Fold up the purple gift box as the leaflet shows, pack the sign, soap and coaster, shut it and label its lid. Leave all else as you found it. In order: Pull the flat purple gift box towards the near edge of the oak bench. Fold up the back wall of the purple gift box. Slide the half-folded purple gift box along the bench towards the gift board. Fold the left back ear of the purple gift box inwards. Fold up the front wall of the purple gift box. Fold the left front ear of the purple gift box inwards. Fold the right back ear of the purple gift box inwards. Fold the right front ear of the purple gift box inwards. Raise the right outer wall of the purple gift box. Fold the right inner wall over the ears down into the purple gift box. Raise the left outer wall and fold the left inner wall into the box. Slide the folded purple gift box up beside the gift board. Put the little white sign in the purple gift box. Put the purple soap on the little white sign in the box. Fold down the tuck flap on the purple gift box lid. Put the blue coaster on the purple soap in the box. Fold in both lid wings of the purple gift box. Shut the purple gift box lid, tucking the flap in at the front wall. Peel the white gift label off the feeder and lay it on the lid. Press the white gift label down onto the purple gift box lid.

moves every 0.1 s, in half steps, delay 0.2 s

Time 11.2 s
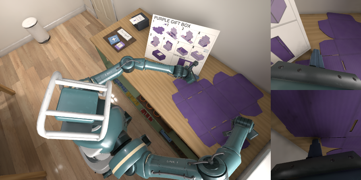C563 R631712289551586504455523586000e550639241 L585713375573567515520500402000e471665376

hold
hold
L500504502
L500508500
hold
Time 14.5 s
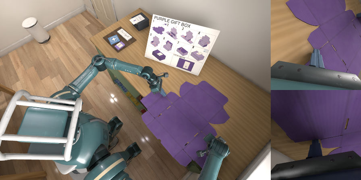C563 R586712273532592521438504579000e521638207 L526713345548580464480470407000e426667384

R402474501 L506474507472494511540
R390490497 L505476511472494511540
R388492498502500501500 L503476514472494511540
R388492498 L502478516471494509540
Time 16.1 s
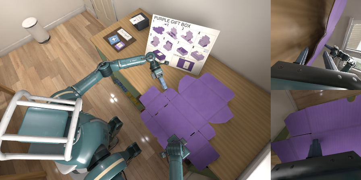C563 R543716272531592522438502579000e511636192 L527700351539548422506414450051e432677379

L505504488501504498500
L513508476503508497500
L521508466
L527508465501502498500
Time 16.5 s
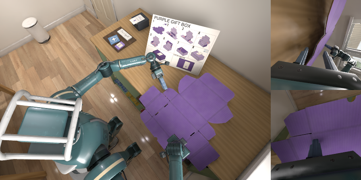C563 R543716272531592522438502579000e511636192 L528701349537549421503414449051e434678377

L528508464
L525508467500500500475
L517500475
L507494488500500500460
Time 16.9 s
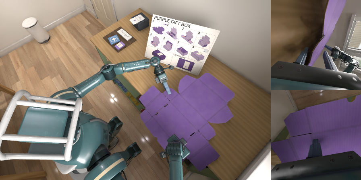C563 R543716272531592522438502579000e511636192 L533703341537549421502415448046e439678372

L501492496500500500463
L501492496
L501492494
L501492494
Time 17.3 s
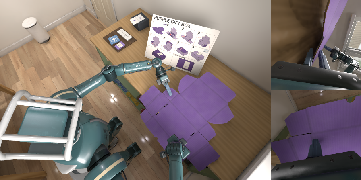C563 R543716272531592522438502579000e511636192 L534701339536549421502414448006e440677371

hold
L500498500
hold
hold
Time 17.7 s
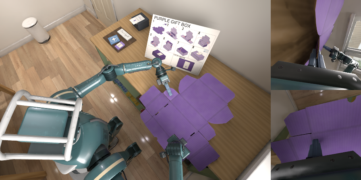C563 R543716272531592522438502579000e511636192 L534700339536549421502415448002e440677371

R498464499 L498502500512498489500
R492426500 L498504499523496478500
R473408517 L494506499529494475500
R457414535 L496512499529494475500
R446420548 L496516499528494471500e459492536
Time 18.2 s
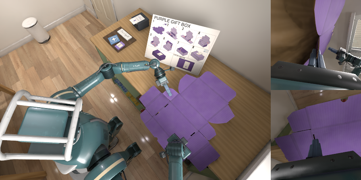C563 R539701274531592522438502579000e507632190 L533701338546554430492424436002e434677377

R441424555 L491518504527496469500e457496535
R440426558 L475518523524500470500
R443432555 L457520543517504475500
R463458536 L448516560511504485500
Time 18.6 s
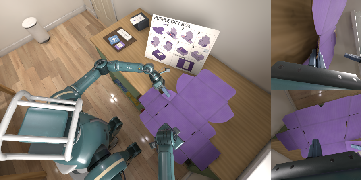C563 R528687284531592522438502579000e503619199 L531704340559554440481437425002e424677385

R487486513 L451508561
L451502561
L449504562
L449502562
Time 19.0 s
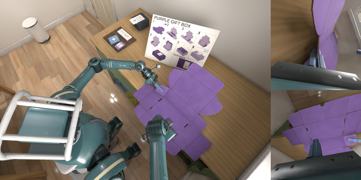C563 R523682288531593522438502578000e501615203 L520705352562552441476441423002e411680392

L451502561
L449502562
L451500561
L451502561
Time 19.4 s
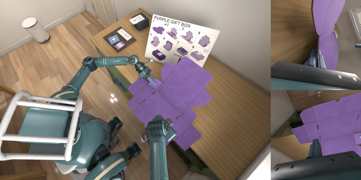C563 R523682288531593522438502578000e501615202 L508705367561552441475441423002e401681395

L454502556
L470502536
hold
hold
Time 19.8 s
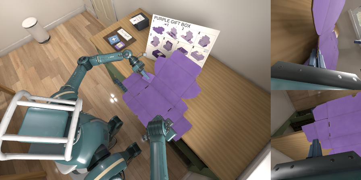C563 R523682288531593522438502578000e501615202 L500705376561552441475441423002e392681397

hold
hold
B500504500
B500511500
B500519500
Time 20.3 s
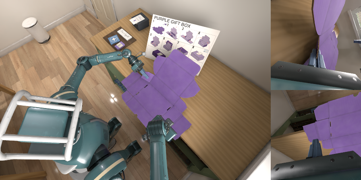C563 R523682288531593522438502578000e501615203 L500705376561552441476441423002e392681397

B500525500
B500530500
B500533501
B500533501
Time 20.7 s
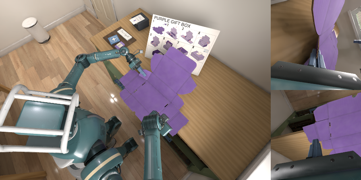C563 R515682297531593522438502578000e494615210 L493705385561552441476441423003e386682405

B500532500
B500528500
B500523500
B500516500
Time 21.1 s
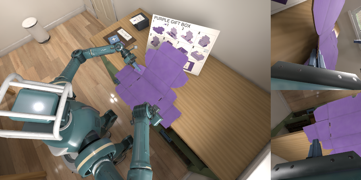C563 R508682307531593522438502578000e486615221 L485705394562552441475441423003e377682415

B500508500
L500502500
hold
hold
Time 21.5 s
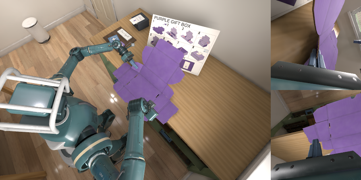C563 R505682310531593522438502578000e483615224 L482705398562552441476441423002e374682418

hold
L500500500500500500500
R502500500
R507496494502506501500
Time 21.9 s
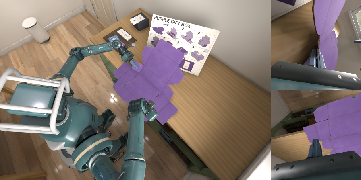C563 R505682310531593522438502578000e483615224 L482705398561552441476441423002e374681418

R515490484507514502500
R525484474513524503500
R533480465517532504500
R537478456520540507500
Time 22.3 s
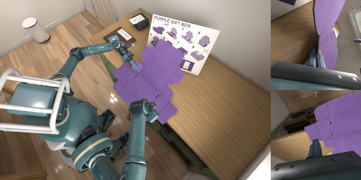C563 R509679306532592524448495586000e482617220 L482705398561552440476441423002e374681418

R539478449525546510500
R539482448530550515500
R535490448531552519500
R532498451534554523500
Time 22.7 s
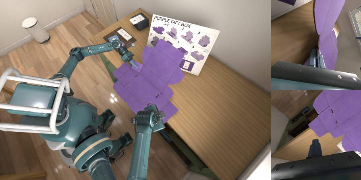C563 R517675295533589532481473595000e481627207 L482705398561552440476440423002e374681418

R526508461535552527500e507592451
R519516475535548533500e516600463
R514520488533544535500e522600478
R505522505531538536500e528596495
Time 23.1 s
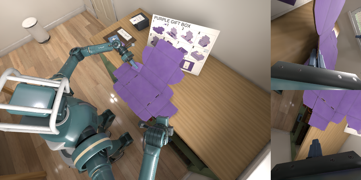C563 R522676288529586542519452586000e482647196 L482705398561552440476440423002e374682418

R497524521527530537500e532590507
R492522535523524536500e539584524
R488518544518520533500e543576533
R483514551515516529500e543564543
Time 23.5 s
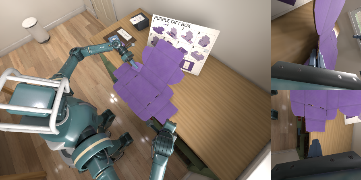C563 R522681292516582555554446565000e489666197 L482705398561552440476440423002e374681418

R480506554510510526500e539546544
R477502551507506521500
R478500544504504518500
R482500537503504514500e522520534
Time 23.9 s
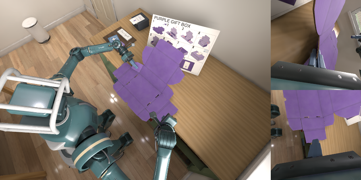C563 R518683302506580560567452557000e497677207 L482705398561552440476440423002e374681418

R488498528502502510500e516508525
R490498517
R494500508500500502500
hold
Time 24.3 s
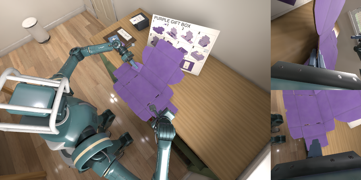C563 R515683308501579561571457555000e501680213 L482705398561552440476440423002e374681418

hold
hold
R516502488488502503536 L498504499509502487500
R531504474477502506500 L497506497518506473500
R536504469473502507500 L495506495521510468500
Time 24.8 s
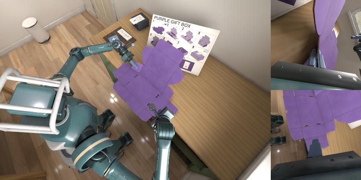C563 R515683308501580561571457555000e502680214 L482705397562552441475441423002e373682418

R536504469470502505500 L495502495521512468500
R536504469470502505500 L495502495519514469500
R532506472470502505500e515486527 L497504497520516471500
R520504481470504505500e516480531 L498504499518520471500
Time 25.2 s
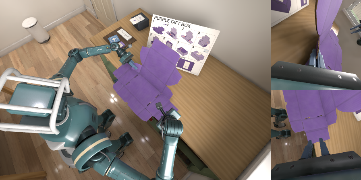C563 R524684300497591541574474562036e506680222 L481705397569544443457462418002e369686418

R507500494468504506500e520470542 L498504499516524472500
R500500502465504508500e520456540 L500506498516524473500
R500498500466504506500 L500502498517524475500
R501498498480502503500e506460515 L500500498517526475500
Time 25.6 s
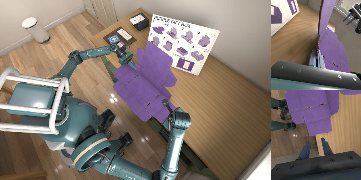C563 R526684298492598519577493564036e510673230 L480706396568537436438481423002e370692417

L500502500519526477500
L502504500519526477500
R500502500 L500504500520526479500
L500500498520526481500
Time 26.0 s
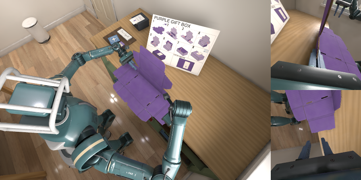C563 R526684298491599510577500563036e511668232 L480706396562534429425499434002e375693415

L500500498522526480500
L501502498522526482500
L502500500523526484500
L500500498525526484500
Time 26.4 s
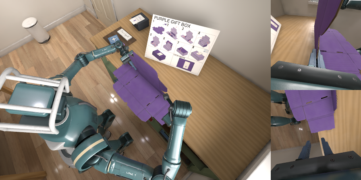C563 R526684298491599511577500563036e511668232 L480706396551536422414521453002e381693414

L500500498527524483500
L499502496529520483500
L499500496528518481500
L497500495529518483500
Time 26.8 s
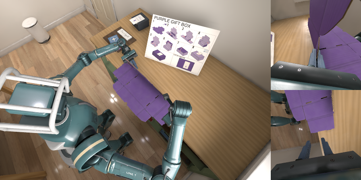C563 R526684298491599511577500563036e511668232 L480706395543544421412539474002e386690413

L497500495531518482500
L497502495530514480500
L495502495530512480500
L494502493532510480500
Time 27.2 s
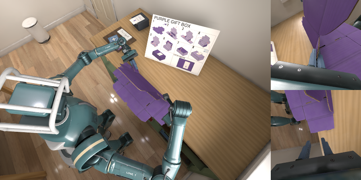C563 R526684298491599511577500563036e511668232 L480705394540554426415552492002e386688414

L495502495526508481500
L500502500505500495500
L503502503484494510500
L505502505474490519500
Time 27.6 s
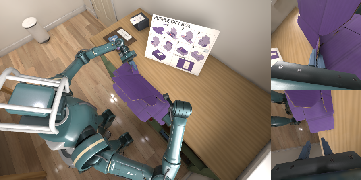C563 R526684298491599511577500563036e511668232 L479706393544561434423563508002e382688415

L506500507472488521500
L506500507472486521500
L506500507472484521500
L503500505474484521500
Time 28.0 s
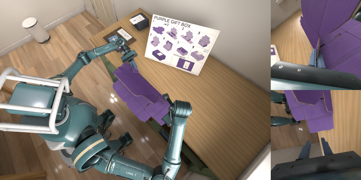C563 R526684298491599511577500563036e511668232 L479706394541553426415553491002e386689414

R497502505 L503500505475484523500
R479512534e503484514 L505502505477484522500e500502500
R461522567e507472527 L506504507477484522500
R452524583e510474543 L504502507477484524500
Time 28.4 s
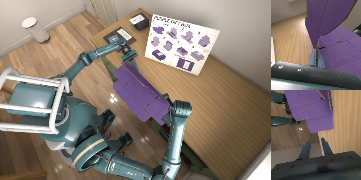C563 R525685301491599511577500563036e511667233 L480706395542542420410532470002e387690413

R452526583e511486555 L503502505477484526500
R452528582 L505504503479484526500
R452528583 L505506505479486526500
R451526586 L505502505480488527500
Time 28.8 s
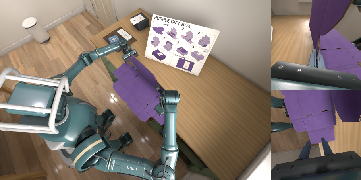C563 R516690316491599510577500563036e513663244 L481706397544537418410512457002e387691413

R454530583 L505504505478490528500
R463536577 L505504505478490528500
R473542568 L505504505482490527538
R482546562 L503500503490494517500
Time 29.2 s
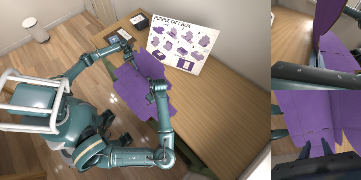C563 R505697336491599510577501563036e514665260 L482707398544531416416483449002e390691412

R489550556
R492552553 L500500500
R494550551 L499500502502500501500
R498538533 L487492524512504507500
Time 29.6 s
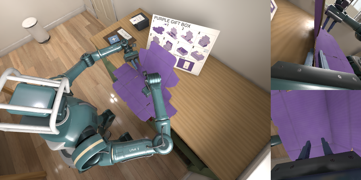C563 R502708348491599510578501563036e512669270 L483707398544530416419474448031e391691412

R501528512 L474482547524508515500
R502520501 L469476559531510519500
R502520500 L470480556529510520500
R502520500 L484490535517506512500
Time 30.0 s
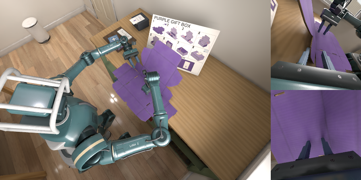C563 R502713353491599511578501563036e511672274 L479705405539543418418475448040e393683413

L495498514507502504500
hold
hold
hold
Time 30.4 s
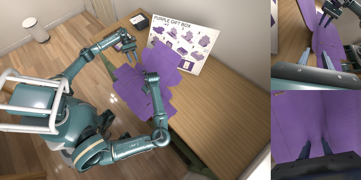C563 R502713353491599511578500563036e511672274 L476703411532555423418475448040e395678412

hold
L504502501
hold
L504502501
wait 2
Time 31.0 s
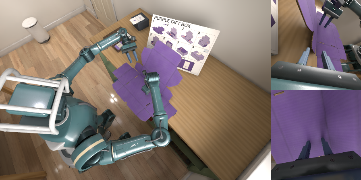C563 R502713353491599511578500563036e511672274 L476703411532555423418475448040e396678412

hold
L512512514510500491460
L522522523520502481500
L526526525525504476500
